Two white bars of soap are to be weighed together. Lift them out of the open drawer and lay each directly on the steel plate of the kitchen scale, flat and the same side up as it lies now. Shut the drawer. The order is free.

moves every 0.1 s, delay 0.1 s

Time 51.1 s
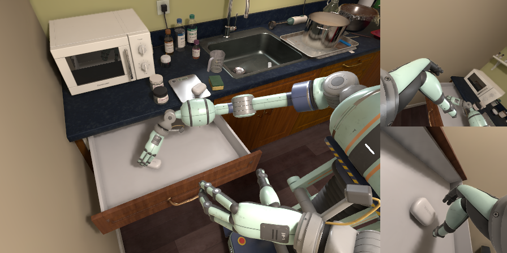C547 R455714398450586512477500403078t515500625i521593626m504594625r488594622e564659424 L524599299478540589597497525096t515512623i521394624m504394625r487393622e598632211

hold
hold
R507506499500501500500
R510515498500502500500
R512522497500503500500
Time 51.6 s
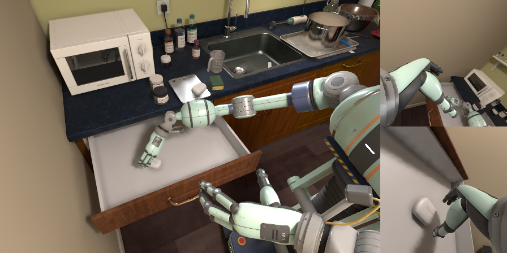C547 R456717398450586513476500403078t515500625i521593626m504594625r488594622e566661423 L524599299478540589597497525096t515512623i521394624m504394625r487393622e598632211

R510523498
R509519499
R507511499
R506504499
hold
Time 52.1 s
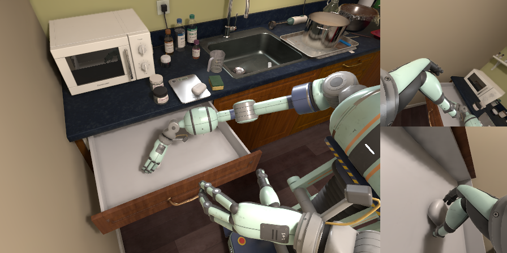C547 R458727397450586514474500403078t515500625i521593626m504594625r488594622e567665421 L524599299478540589597497525096t515512623i521394624m504394625r487393622e598632211

hold
R505497502t500501500m500498500r500499500
R505497503t500504500i500496500m500495500r500495500
Rt500508500i500493500m500492500r500492500
Rt500510500i500490500m500490500r500490500
Rt500511500i500489500m500489500r500489500
